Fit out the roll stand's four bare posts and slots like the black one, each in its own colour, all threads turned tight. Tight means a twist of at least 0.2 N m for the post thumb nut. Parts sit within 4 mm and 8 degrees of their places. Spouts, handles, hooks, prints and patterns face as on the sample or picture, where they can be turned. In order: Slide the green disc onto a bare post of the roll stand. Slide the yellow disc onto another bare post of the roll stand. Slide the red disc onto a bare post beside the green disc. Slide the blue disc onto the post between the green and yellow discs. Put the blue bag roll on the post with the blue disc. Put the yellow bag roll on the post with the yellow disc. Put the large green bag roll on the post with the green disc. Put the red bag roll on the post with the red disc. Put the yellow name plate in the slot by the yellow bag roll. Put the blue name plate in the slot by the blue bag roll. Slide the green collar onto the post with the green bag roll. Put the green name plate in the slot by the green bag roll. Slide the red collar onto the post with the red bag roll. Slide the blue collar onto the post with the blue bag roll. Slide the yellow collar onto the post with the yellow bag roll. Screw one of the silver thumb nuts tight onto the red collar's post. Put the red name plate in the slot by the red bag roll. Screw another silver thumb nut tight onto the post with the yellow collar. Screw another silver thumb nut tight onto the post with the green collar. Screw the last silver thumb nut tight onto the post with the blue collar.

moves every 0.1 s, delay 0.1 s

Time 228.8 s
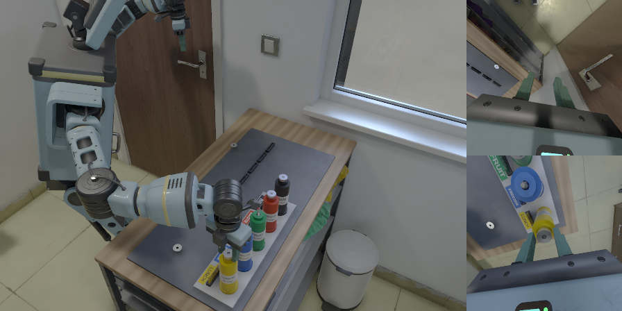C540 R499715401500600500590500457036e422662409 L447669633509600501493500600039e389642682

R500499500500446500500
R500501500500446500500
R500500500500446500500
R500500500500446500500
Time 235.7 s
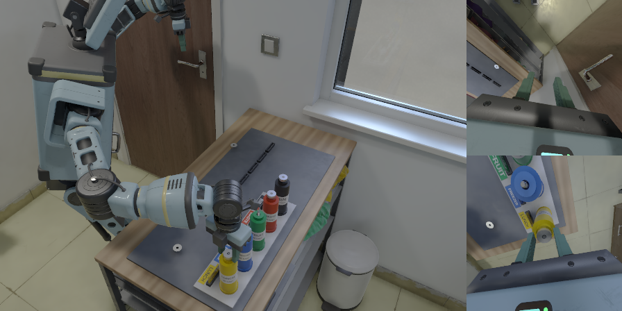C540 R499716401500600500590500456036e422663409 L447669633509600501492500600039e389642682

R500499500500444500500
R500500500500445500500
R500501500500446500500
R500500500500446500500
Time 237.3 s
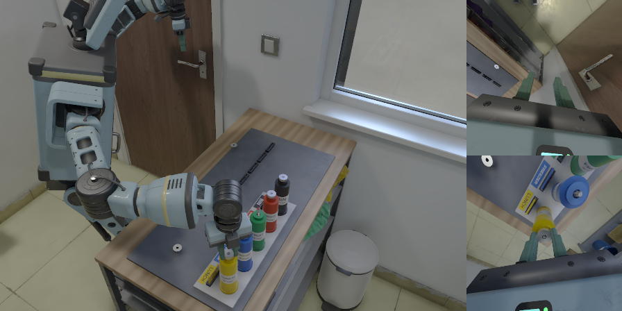C540 R499716401500600500598500517026e421663409 L447669633509600501492500600039e389642682

R501500500500537500500
R501500500500537500500
R500500500500538500500
R500500500500538500500
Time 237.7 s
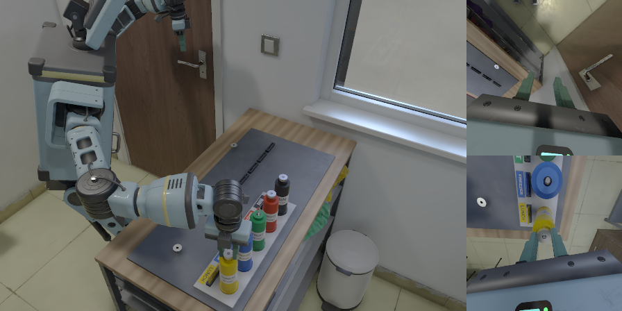C540 R499716401500600500592500462026e422663409 L447669633509600501493500600039e389642682

R500500500500538500500
R500500500500538500500
R500500500500536500500
R500500500500528500500
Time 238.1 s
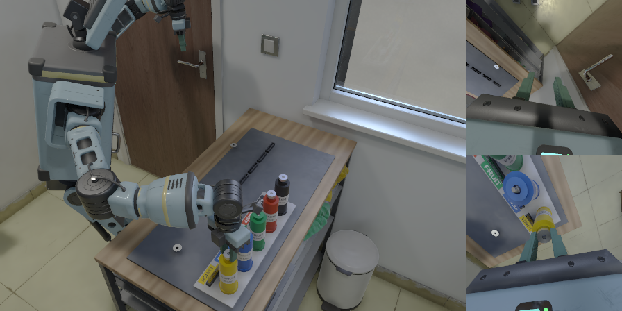C540 R499716401500600500559500419026e422664409 L447669632509600501492500600039e389642682

R500500500500493500500
hold
hold
hold
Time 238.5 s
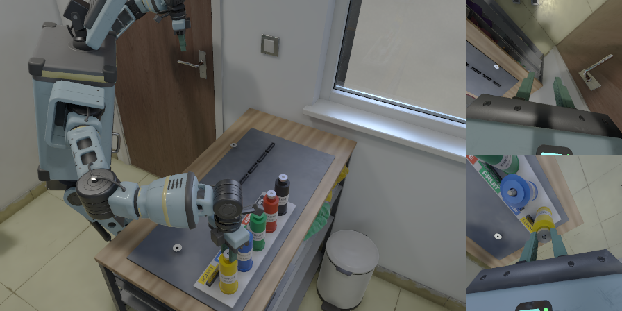C540 R499716401500600500563500422026e422664409 L447669633509600501493500600039e389642682

hold
R500500500500498500513
hold
R500500500500499500500
hold
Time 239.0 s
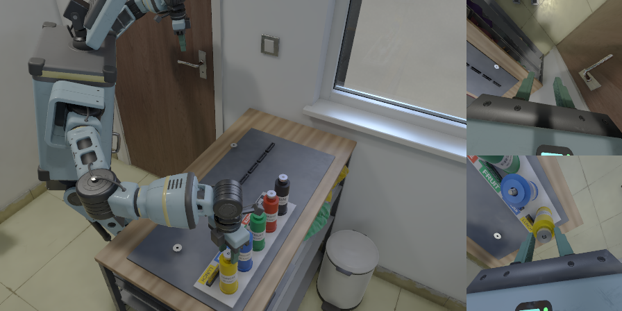C540 R499716401500600500564500423039e422664409 L447669633509600501493500600039e389642682

R500498500
R500490500
R499482501500498500500
R497476503500493500503
R492476506500487500500
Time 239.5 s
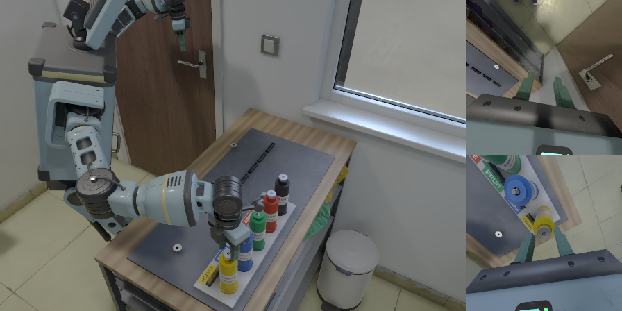C540 R498710402500600500566500425039e421663409 L447669633509600501492500600039e389642682

R483488513500484500500
R474501520500483500500
R468513525500483500500
R465520528500483500500
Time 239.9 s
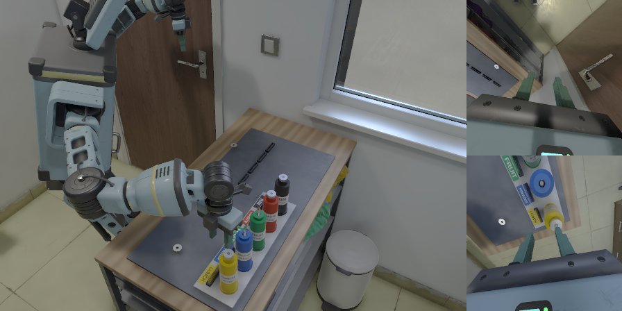C540 R490707408500600500582500443042e411659405 L447669633509600501493500600039e389642682

R464523529501483501500
R464523529501483501500
R464523528501483500500e475492497
R465524528501482500500e477494498
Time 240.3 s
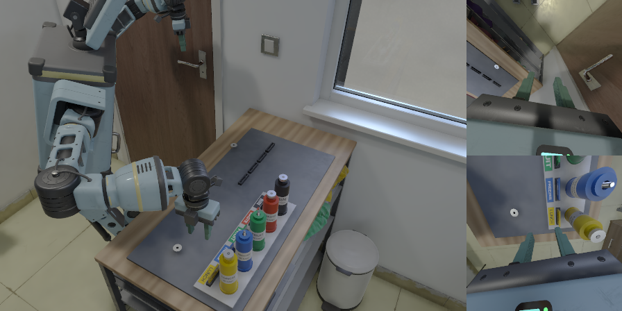C540 R476715419500600499593500463042e400655403 L447669633509600501492500600039e389642682

R468526526500482500500e482494499
R472529522500483501500e487495499
R478533518501483501500
R484538513501483500500
